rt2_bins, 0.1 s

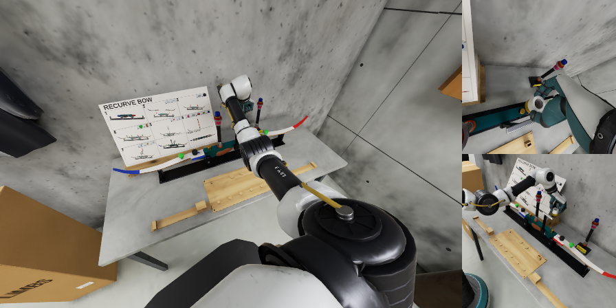R 620 -504 281, -5 6 -100, 61 -79 -7, 30, tips 15 24 124, 24 69 125, 7 69 125, -10 40 64, -21 39 57. Base. Head -34 47. Camera 59 -50 756, 56 -38 -73, -57 -82 0

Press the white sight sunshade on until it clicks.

0 128 128 130 128 128 128 217 128 128 128 128 127 128 128 128 128 128 128 127 128 128 128 128 128 128 128 128
